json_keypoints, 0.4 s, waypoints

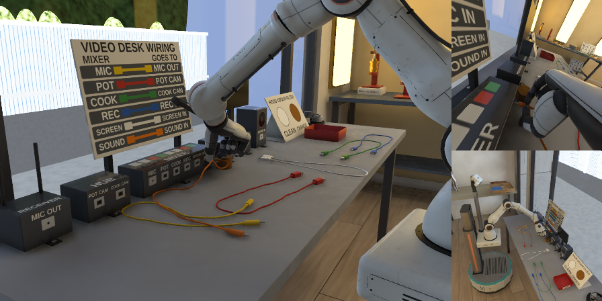R 755 -88 35, 32 -11 -94, 8 -99 14, 0, tips 25 53 154, 27 77 157, 9 64 89, -15 61 79, -31 59 72. Base. Camera -47 769 372, 65 -72 -25, -74 -67 0
{"arm": {"points": [716.3, -74.3, 147.7, 754.1, -77.9, 33.4, 755.6, -97.6, 36.3], "thumb": [24.9, 52.7, 154.4], "index": [27.3, 77.1, 156.9], "middle": [9.2, 64.3, 89.5], "ring": [-14.7, 61.2, 79.5], "little": [-31.2, 59.3, 72.0]}, "base": [0.0, 0.0, 0.000]}

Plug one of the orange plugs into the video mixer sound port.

{"arm": {"points": [722.6, -73.3, 148.1, 760.4, -76.8, 33.8, 762.0, -96.5, 36.7], "thumb": [28.9, 72.7, 143.4], "index": [29.9, 59.7, 145.8], "middle": [9.2, 64.3, 89.4], "ring": [-14.6, 61.6, 79.3], "little": [-30.5, 59.3, 72.1]}}
